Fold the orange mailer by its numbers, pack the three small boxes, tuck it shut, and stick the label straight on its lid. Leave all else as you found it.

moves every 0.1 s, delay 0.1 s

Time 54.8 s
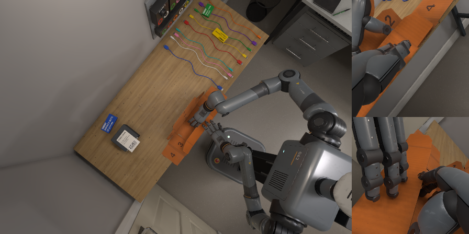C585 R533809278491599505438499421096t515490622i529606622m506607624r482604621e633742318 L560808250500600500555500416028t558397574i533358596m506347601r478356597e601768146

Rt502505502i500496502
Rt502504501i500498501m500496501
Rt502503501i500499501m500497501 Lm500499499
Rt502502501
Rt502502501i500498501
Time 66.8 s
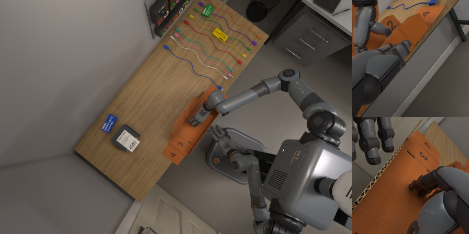C585 R533809278491599505438498421096t516488622i529606624m506606624r482609620e634742318 L568804240496600506553507416027t558397574i533358596m506350605r478356597e609761129

L495495470m500501500
Lm500496495
L498500500
hold
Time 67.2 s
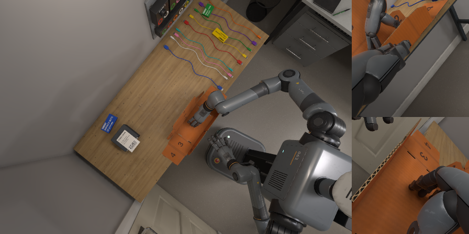C585 R533809278491599505438498421096t515488622i529605624m506606623r482609620e634742318 L566803230496600507553508416026t558397574i533358596m506352607r478356597e610757122

L499500501
Lt513509504i500501502m500498497
Lt528541521i499505505m500502500r500502501
Lt517579537i499509507m500511502r501505503
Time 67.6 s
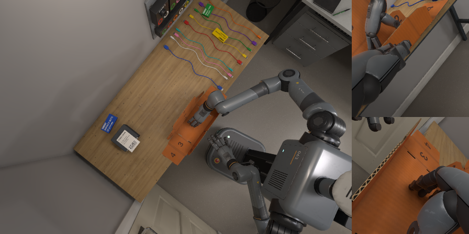C585 R533809278491599505438498421096t516488622i529606624m506606623r482609620e634742318 L566802230496600507553508416031t565402576i533358597m506351606r478356597e610757122

Lt476606537i499510507m500521505r501510505
Lt436597516i499507504m500514499r501510505
Lt443560499
Lt466532487i500501501r500503501
